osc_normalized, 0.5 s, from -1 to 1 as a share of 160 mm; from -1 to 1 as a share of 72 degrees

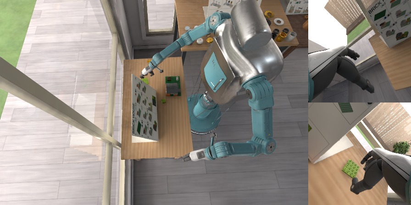R 513 -279 63, -1 0 -100, 100 3 -1, 35, tips 15 12 111, 15 81 112, 7 44 74. L 400 439 282, 0 0 -100, -100 0 0, 96, tips 15 12 123, 21 -106 124, 4 -106 125. Base. Camera 621 463 1332, -8 -37 -93, -97 26 -2

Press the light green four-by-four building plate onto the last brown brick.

[0.140, -0.034, -0.195, -0.003, -0.006, 0.049, 0.27, 0.000, 0.000, 0.000, 0.000, 0.000, 0.000, 0.000, 0.000, 0.000, 0.000, 0.000, 0.000, 0.000, 0.000, 0.000, -1.00, 0.000, 0.000, 0.000, 0.000, 0.000, 0.000, 0.000, 0.000, 0.000, 0.000, 0.000, 0.000]
